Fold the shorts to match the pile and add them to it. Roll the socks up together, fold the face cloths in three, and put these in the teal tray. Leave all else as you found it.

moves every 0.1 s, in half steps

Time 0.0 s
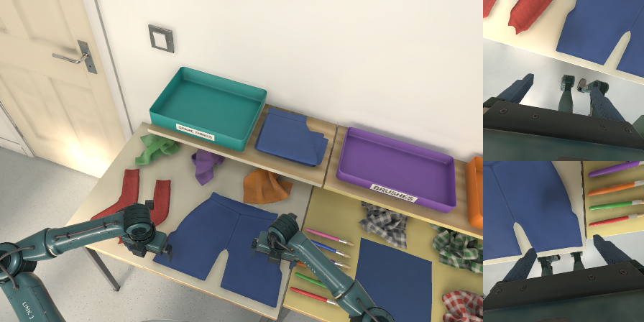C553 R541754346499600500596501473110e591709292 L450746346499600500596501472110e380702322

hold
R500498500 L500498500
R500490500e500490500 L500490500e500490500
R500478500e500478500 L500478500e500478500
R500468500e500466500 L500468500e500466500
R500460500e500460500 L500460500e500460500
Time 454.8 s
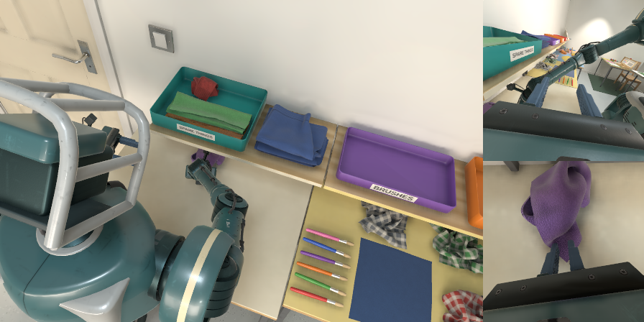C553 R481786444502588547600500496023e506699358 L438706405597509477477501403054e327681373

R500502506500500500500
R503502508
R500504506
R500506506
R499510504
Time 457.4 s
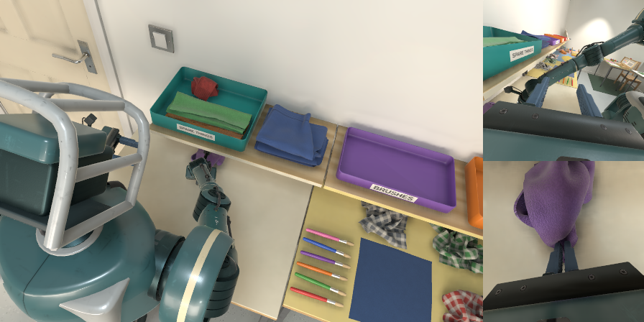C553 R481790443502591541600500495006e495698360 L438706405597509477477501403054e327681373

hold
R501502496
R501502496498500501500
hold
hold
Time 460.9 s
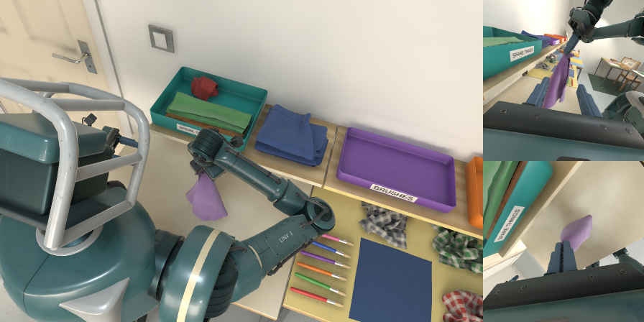C553 R489699392497593536564530429004e554675344 L438706405597509477477501403054e327681373

R504422499504516507500e515428512
R504420501504514507500e509428510
R505420503504512507500e511430503
R504422505506512506500e510426499
R504420507506512506500e504434501
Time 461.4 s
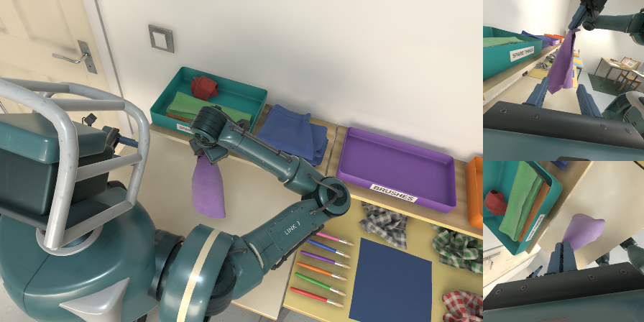C553 R491678393497591541552537423003e557655346 L438706405597509477477501403054e327681373

R504422505504510507500e498444501
R504422505504510507500e500434494
R504426507506510504500e498440494
R504432505506510504500e495456497
R501446504504508505500e496462495
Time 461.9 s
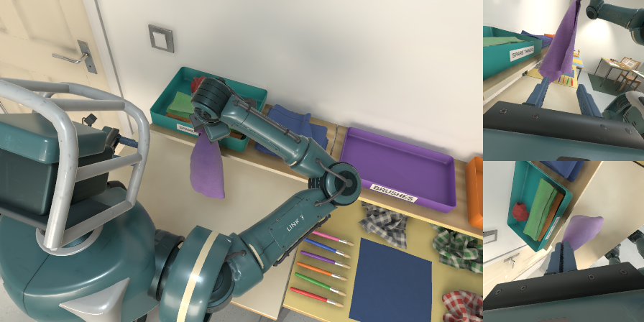C553 R492659394496589545543542420003e557641345 L438706405597509477477501403054e327681373

R501460504503506503500e499460490
R503478503e499474492
Re501490496
R500500500
hold
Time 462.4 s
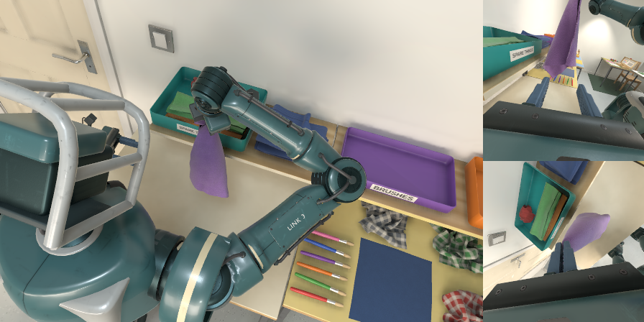C553 R492653395497588547541544420003e557635343 L438706405597509477477501403054e327681373

hold
hold
hold
hold
hold
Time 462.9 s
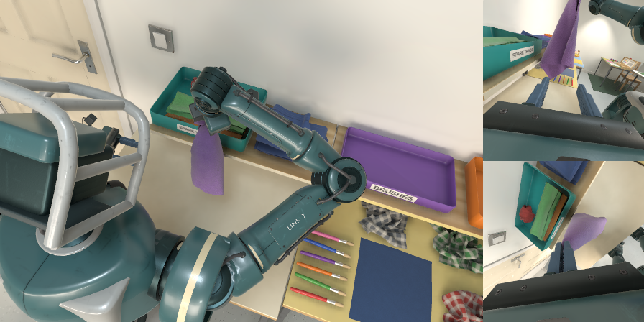C553 R492653395496588547541544420003e557635343 L438706405597509477477501403054e327681373

hold
hold
hold
hold
hold
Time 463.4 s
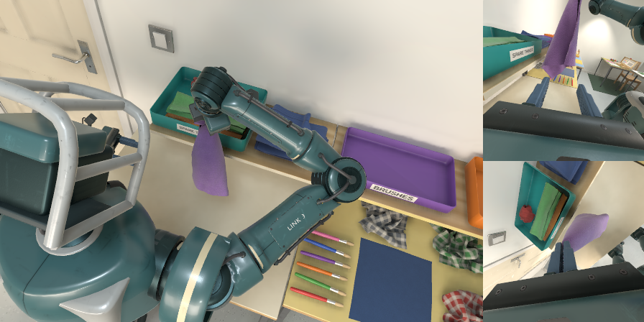C553 R492653395496588547541544420003e557635343 L438706405597509477477501403054e327681373

hold
hold
hold
hold
hold
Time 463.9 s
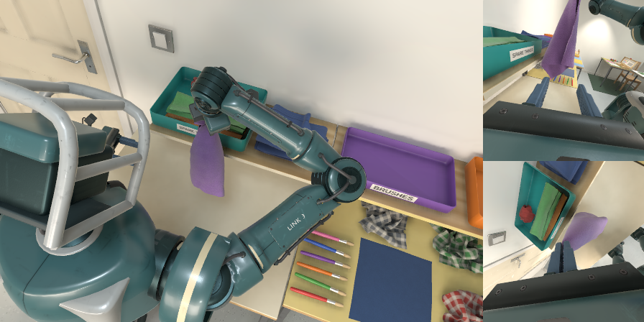C553 R492653395496588547541544420003e557635343 L438706405597509477477501403054e327681373

hold
hold
hold
hold
hold
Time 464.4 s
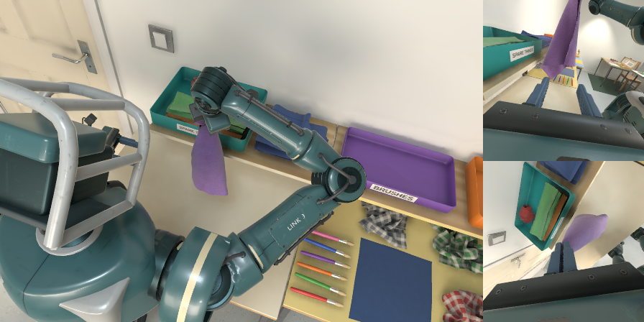C553 R492653395496588547541544420003e557635343 L438706405597509477477501403054e327681373

hold
hold
hold
hold
hold
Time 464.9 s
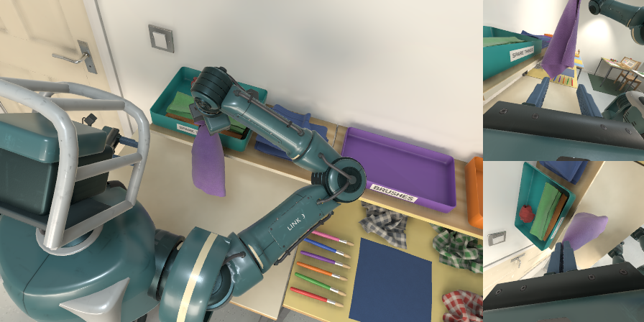C553 R492653395496588547541544420003e557635343 L438706405597509477477501403054e327681373

hold
hold
hold
hold
hold
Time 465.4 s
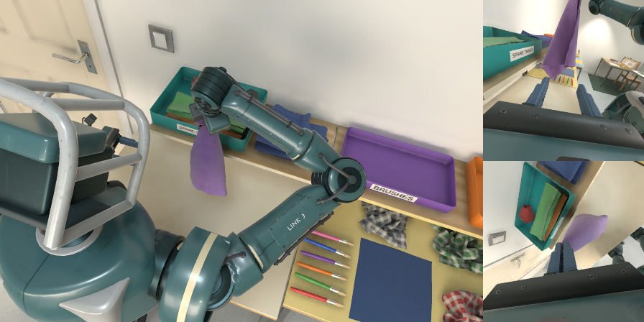C553 R492653395496588547541544420003e557635343 L438706405597509477477501403054e327681373

hold
hold
hold
hold
hold
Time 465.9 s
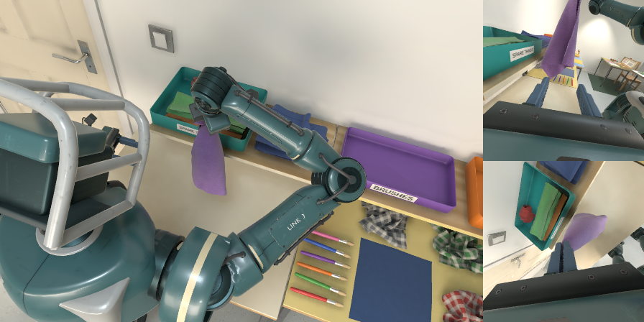C553 R492653395496588547541544420003e557635343 L438706405597509477477501403054e327681373

hold
hold
hold
hold
hold
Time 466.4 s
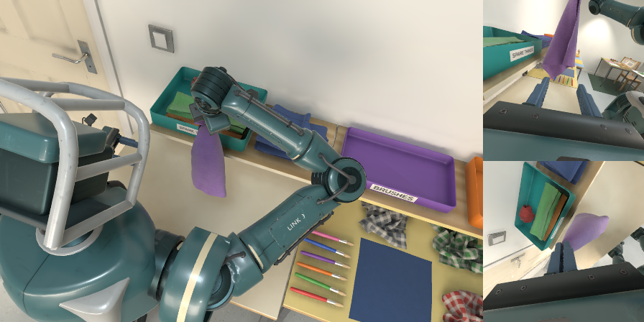C553 R492653395496588547541544420003e557635343 L438706405597509477477501403054e327681373

hold
hold
hold
hold
hold
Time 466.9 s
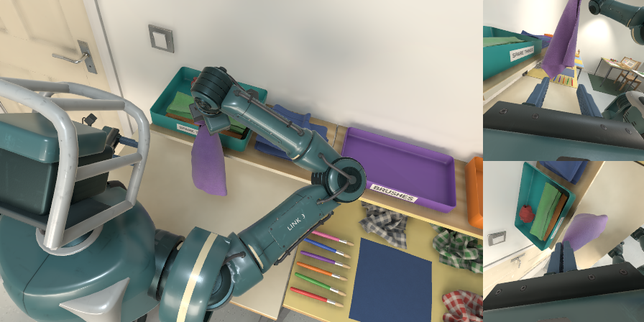C553 R492653395496588547541544420003e557635343 L438706405597509477477501403054e327681373

hold
hold
hold
hold
hold
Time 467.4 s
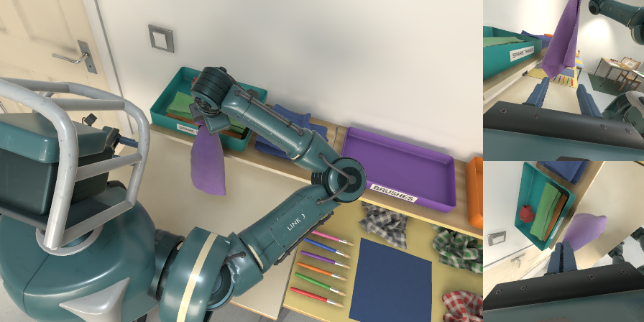C553 R492653395496588547541544420003e557635343 L438706405597509477477501403054e327681373

hold
hold
hold
hold
hold
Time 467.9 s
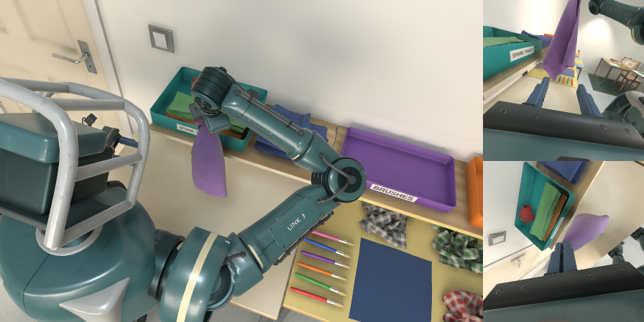C553 R492653395496588547541544420003e557635343 L438706405597509477477501403054e327681373

hold
hold
hold
hold
hold
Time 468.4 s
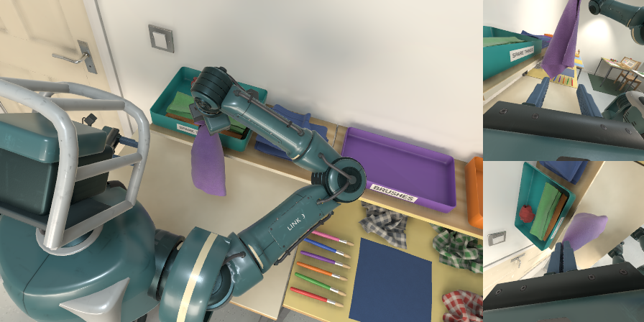C553 R492653395496588547541544420003e557635343 L438706405597509477477501403054e327681373

hold
hold
hold
hold
hold
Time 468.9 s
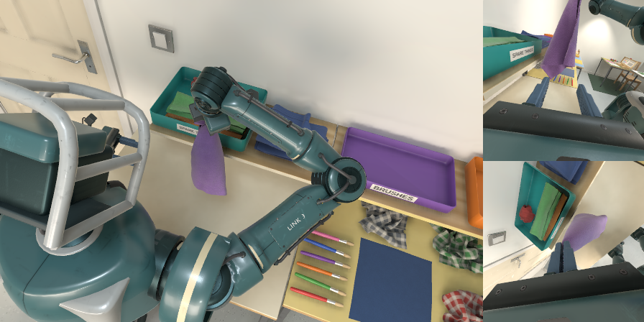C553 R492653395496588547541544420003e557635343 L438706405597509477477501403054e327681373

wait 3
R500500500497500505500
R500500500493500511500
R500500500490500516500
R499502498487500517500
R499502498483502520500
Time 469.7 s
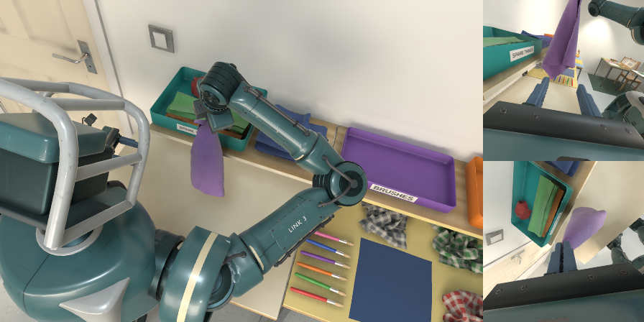C553 R492653395488591541537542417003e558637343 L438706405597509477477501403054e327681373

R499502498483502525500
R499500498483500525500
R501500497483500525500
R499500498483500525500
R499502498481500525500
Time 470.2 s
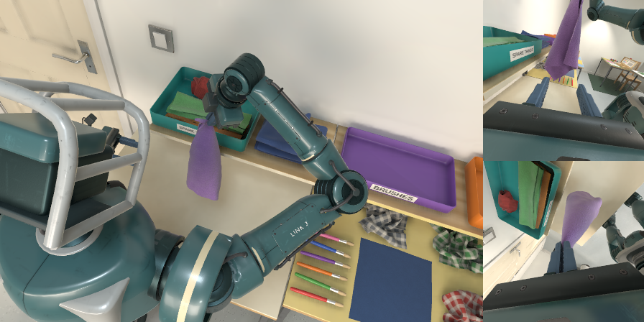C553 R492654394467591526527536411003e560643341 L438706405597509477477501403054e327681373

R499500496482500523500
R499500496482500523500
R499500498483500525500
R500498500481500525500
R499498498480500523500
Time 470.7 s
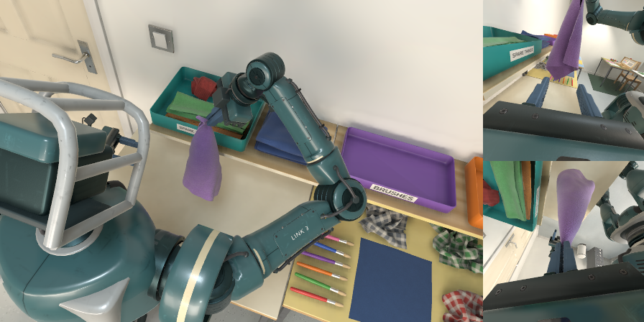C553 R491653393447584512520526406003e561648340 L438706405597509477477501403054e327681373

R499498498482500523500
R499498498483500525500
R501498497483500525500
R501498497483500525500
R499496498482500523500
